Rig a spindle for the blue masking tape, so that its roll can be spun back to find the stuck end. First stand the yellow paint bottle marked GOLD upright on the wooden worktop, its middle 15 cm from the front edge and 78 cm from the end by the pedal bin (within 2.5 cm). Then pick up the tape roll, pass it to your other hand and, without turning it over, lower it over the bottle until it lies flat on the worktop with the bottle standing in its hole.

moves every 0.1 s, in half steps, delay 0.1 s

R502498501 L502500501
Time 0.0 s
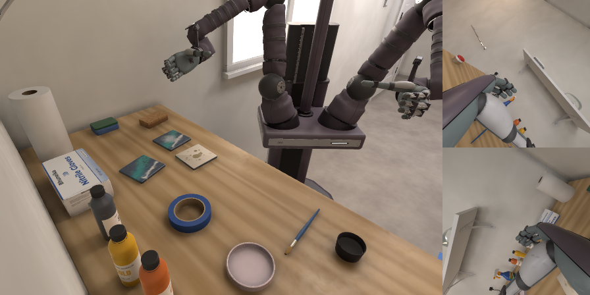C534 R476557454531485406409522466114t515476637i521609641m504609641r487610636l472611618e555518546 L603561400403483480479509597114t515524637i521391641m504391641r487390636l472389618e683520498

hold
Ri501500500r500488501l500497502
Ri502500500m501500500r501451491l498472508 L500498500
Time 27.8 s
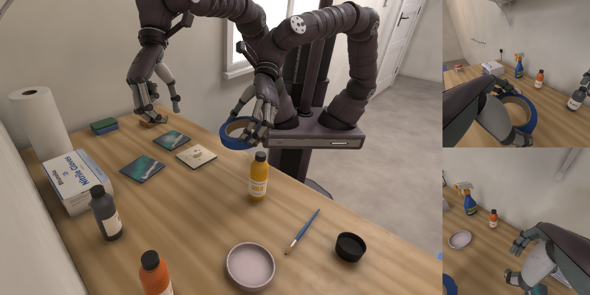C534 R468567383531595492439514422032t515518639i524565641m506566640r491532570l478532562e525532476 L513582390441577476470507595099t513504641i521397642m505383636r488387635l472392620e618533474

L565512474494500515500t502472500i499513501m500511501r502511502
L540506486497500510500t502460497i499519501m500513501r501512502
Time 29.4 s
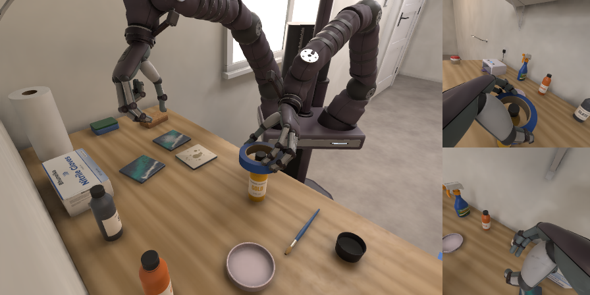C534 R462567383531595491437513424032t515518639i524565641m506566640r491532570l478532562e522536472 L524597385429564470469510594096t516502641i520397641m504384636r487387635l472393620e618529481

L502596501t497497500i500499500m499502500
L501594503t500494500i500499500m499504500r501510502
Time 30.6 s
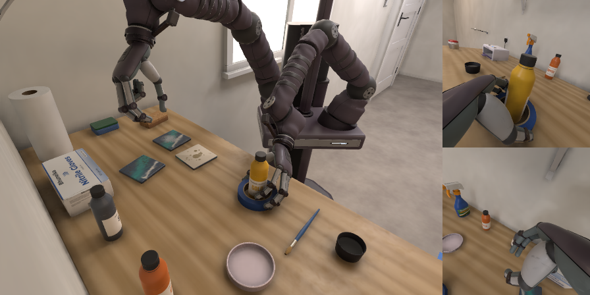C534 R462567383531595491437513424032t515518639i524565641m506566640r491532570l478532562e522535472 L523627385429564469468510594089t516499641i522408641m503382638r486385635l472391619e592545491

Lt498496499m501512502
Lt486515497i500487498m500488498r499489497l497491495
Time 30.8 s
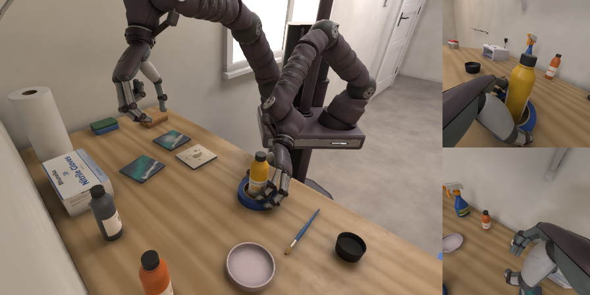C534 R462567383531595491437513424032t515518639i524565641m506566640r491532570l478532562e522535472 L523627385429564469468510594092t515500640i521404641m503383638r486386635l472391619e592545491

Lt482517496i501482496m500484496r498485495l496492496
Lt481516494i501482496m499482494r497486495l496492495
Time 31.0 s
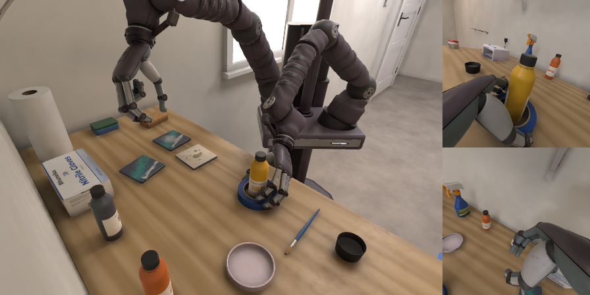C534 R462567383531595491437513424032t515518639i524565641m506566640r491532570l478532562e522535472 L523627385429564469468510594099t512505640i521399640m504383639r487384635l472390619e592545491

Lt498504499i501489497m500494500r500496500l500497498
Lt502496501i500494499m500502503r501503502l501500500
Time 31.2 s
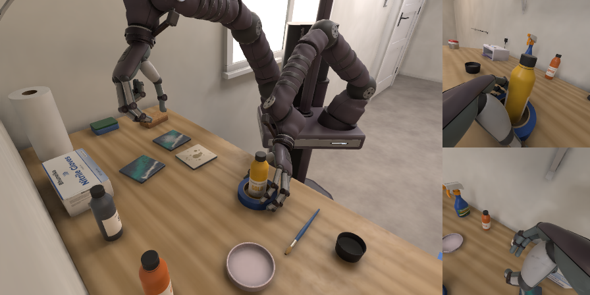C534 R462567383531595491437513424032t515518639i524565641m506566640r491532570l478532562e522535472 L523627385429564469468510594114t501517637i522386637m503368635r485372631l469384615e592544491

Lt508490503i500496500m500505504
Lt510494503r500503501
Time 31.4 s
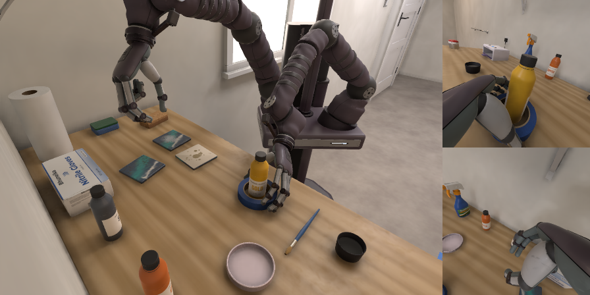C534 R462567383531595491437513424032t515518639i524565641m506566640r491532570l478532562e522535472 L524627385429564470468510594114t502517637i522380636m503368636r485372632l469382614e592544491

Lt507499501r500501501
Lt502500500
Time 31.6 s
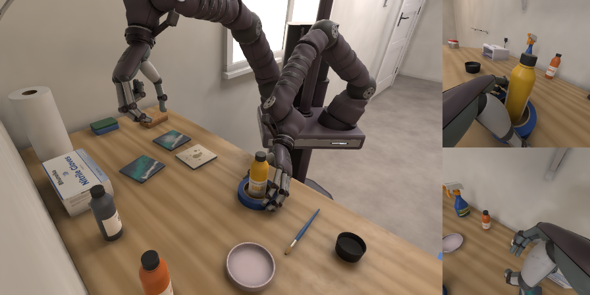C534 R462567383531595491437513424032t515518639i524565641m506566640r491532570l478532562e522535472 L523627385429564470468510594114t508511640i522378636m503371638r486375633l469383615e592545491

Lt500499499m501500501
Lt500498500
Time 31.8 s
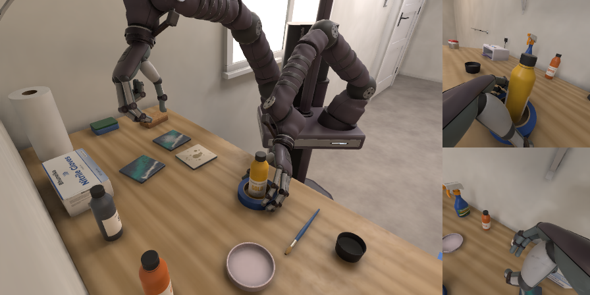C534 R462567383531595491437513424032t515518639i524565641m506566640r491532570l478532562e522535472 L523627385429564469468510594114t511511640i522378636m503371638r486375633l469384615e592545491

Lt501498500
Lr501500500
hold
L505496503
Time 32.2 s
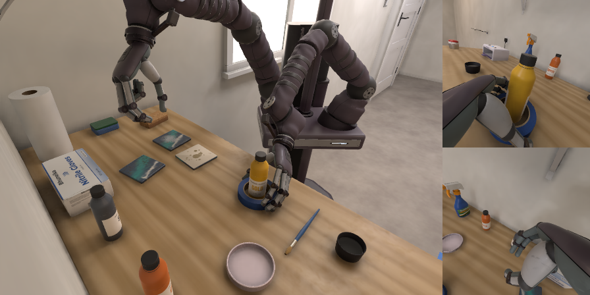C534 R462567383531595491437513424032t515518639i524565641m506566640r491532570l478532562e522535472 L523627385429564469468510594114t511509640i522378636m504371639r486375633l469384615e592545491

L518484510
L536468518
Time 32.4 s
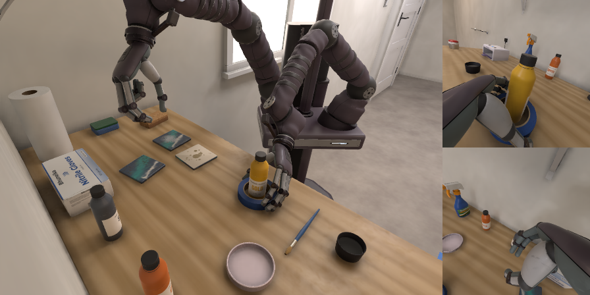C534 R462567383531595491437513424032t515518639i524565641m506566640r491532570l478532562e522535472 L524627385429564469468510594114t511508640i522378636m504371639r487375633l469384615e592544491

L560446528
L583430537
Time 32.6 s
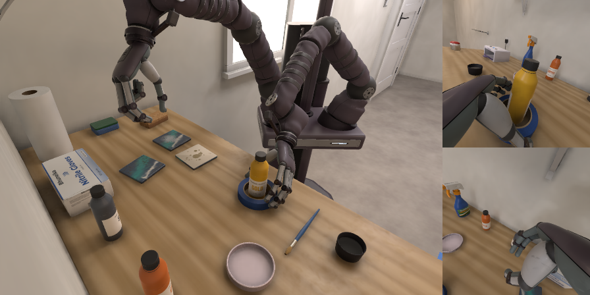C534 R462567383531595491437513424032t515518639i524565641m506566640r491532570l478532562e522535472 L527624386429564469468510594114t511508640i522378636m504371639r487375633l469384615e594542491

L596418542
L597418544
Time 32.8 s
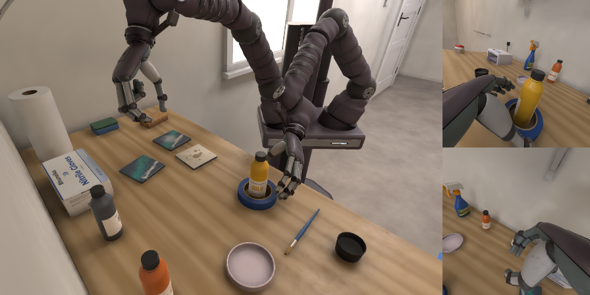C534 R462567383531595491437513424032t515518639i524565641m506566640r491532570l478532562e522535472 L534618389429564469468510594114t511508640i522378636m504371639r487375633l469384615e600536493

L582432538
L563450530
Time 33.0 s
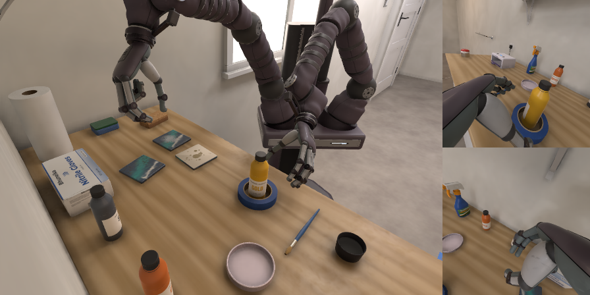C534 R463566383531595491437513424032t515518639i524565641m506566640r491532570l478532562e522535472 L541611393429563469468510594114t511508640i522378636m504371639r487375633l469384615e608529497

L539470517
hold
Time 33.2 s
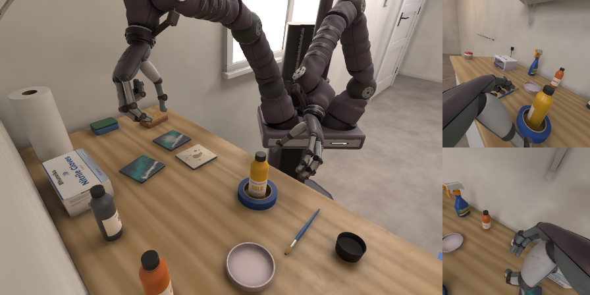C534 R462566383531595491437513424032t515518639i524565641m506566640r491532570l478532562e522536472 L546607395429564469468510594114t511508640i522378636m504371639r487375633l469384615e614525500

hold
hold
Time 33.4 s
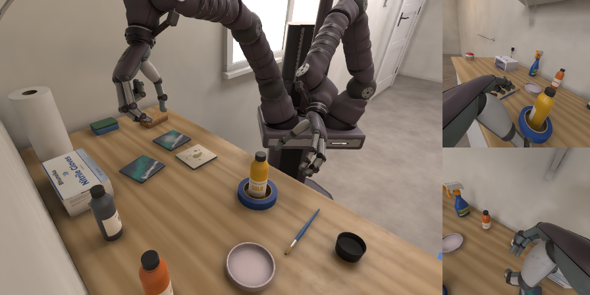C534 R462567383531595491437513424032t515518639i524565641m506566640r491532570l478532562e522536472 L548606395429564469468510594114t511508640i522378636m504371639r487375633l469384615e616524501

hold
hold
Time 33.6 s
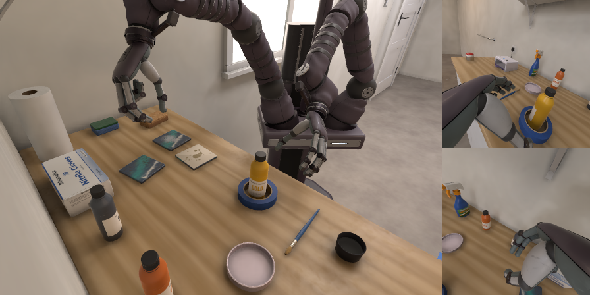C534 R462567383531595491437513424032t515518639i524565641m506566640r491532570l478532562e522536472 L548606395429564469468510594114t511508640i522378636m504371639r487375633l469384615e616524502

hold
hold
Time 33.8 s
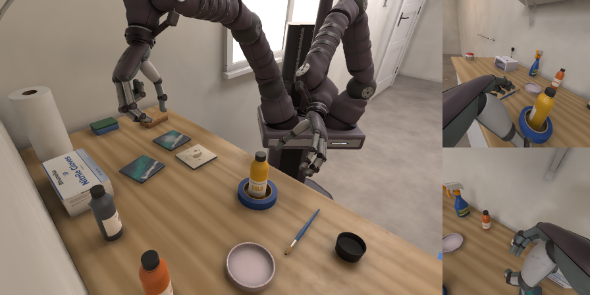C534 R462567383531595491437513424032t515518639i524565641m506566640r491532570l478532562e522536472 L548606395429564469468510594114t511508640i522378636m504371639r487375633l469384615e616524502

hold
hold
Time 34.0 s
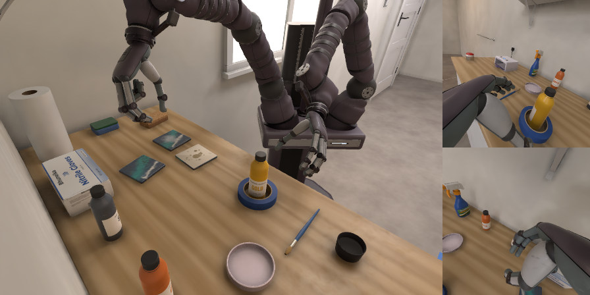C534 R462567383531595491437513424032t515518639i524565641m506566640r491532570l478532562e522536472 L548606395429564469468510594114t511508640i522378636m504371639r487375633l469384615e616524502

hold
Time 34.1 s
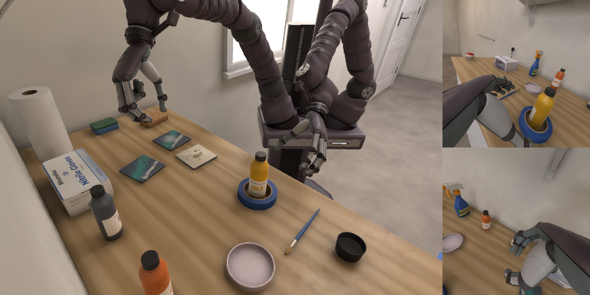C534 R462567383531595491437513424032t515518639i524565641m506566640r491532570l478532562e522536472 L548606395429564469468510594114t511508640i522378636m504371639r487375633l469384615e616524502

hold
hold
hold
L503498504
done
